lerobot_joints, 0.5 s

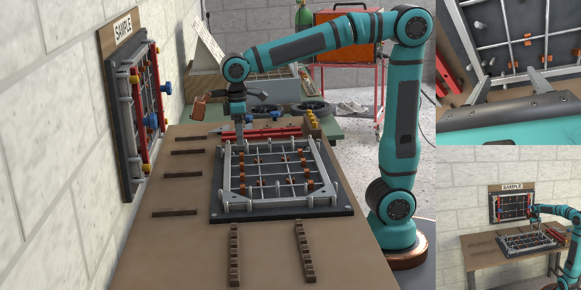R joints -12 -8 111 0 77 5, 554 108 91, 0 1 -100, -13 99 1, 77. Camera 380 1728 663, 14 -93 -34, -99 -12 -8
{"j1.pos": -12.2, "j2.pos": -8.4, "j3.pos": 111.3, "j4.pos": 0.3, "j5.pos": 76.9, "j6.pos": 4.5, "grip.pos": 70}

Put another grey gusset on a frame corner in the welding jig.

{"j1.pos": 4.3, "j2.pos": -9.4, "j3.pos": 112.3, "j4.pos": -0.2, "j5.pos": 77.0, "j6.pos": -32.3, "grip.pos": 70}
